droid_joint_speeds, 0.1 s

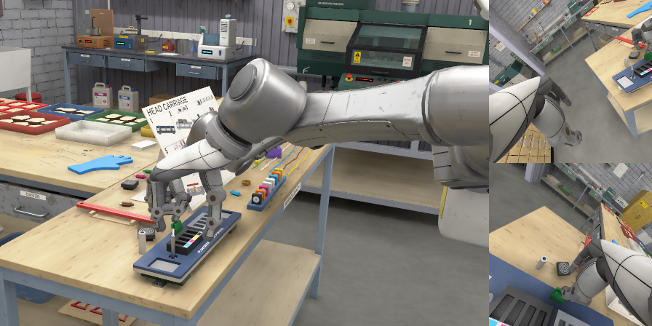R joints 84 5 -79 71 47 -76 84, 687 206 70, -2 0 -100, 100 8 -2, 18, tips 15 27 133, 16 77 135, 7 47 79, -11 44 71. L joints 74 128 -79 141 73 -49 58, 429 509 231, 0 0 -100, -97 -24 0, 37, tips 13 -14 134, 16 -88 136, 7 -47 80, -11 -43 71. Torso joints 688. Base. Camera 53 1060 551, 43 -85 -31, -88 -47 5

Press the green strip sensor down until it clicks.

[-0.02, 0.04, 0.00, 0.14, -0.03, -0.07, 0.07, 0.77, 0.000, 0.000, 0.000, 0.000, 0.000, 0.000, 0.000, 0.000, 0.000, 0.000, 0.000, 0.000, 0.00, 0.01, 0.01, 0.00, 0.01, 0.00, 0.00, 0.64, 0.000, 0.000, 0.000, 0.000, 0.000, 0.000, 0.000, 0.000, 0.000, 0.000, 0.000, 0.000, -0.002, 0.000, 0.000, 0.00]
